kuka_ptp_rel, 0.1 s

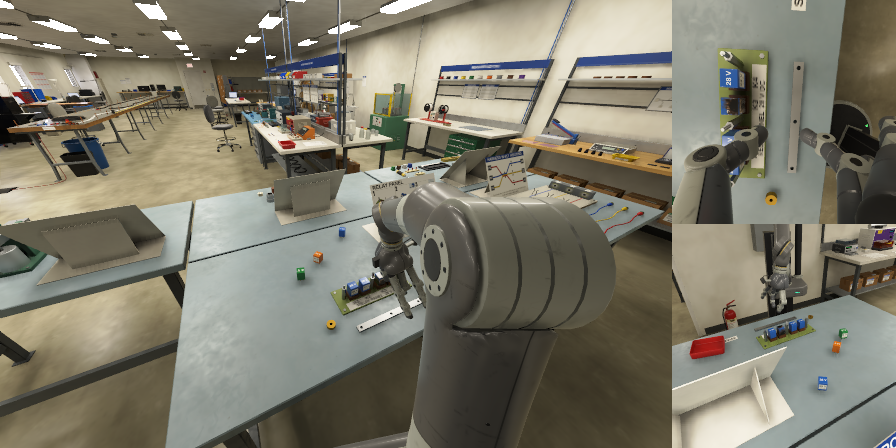R joints 2 7 -8 114 -28 64 142, 514 -122 131, 5 -18 -98, -96 -29 0, 42, tips 0 -34 176, 30 121 160, 0 32 178, -30 116 165. Torso joints 676. Base. Camera 28 143 697, 83 -13 -54, -15 -99 0

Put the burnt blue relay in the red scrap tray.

PTP_REL {A1 -2.68, A2 1.00, A3 0.19, A4 -0.47, A5 -6.49, A6 -0.15, A7 6.87}
GRIP(42.3)
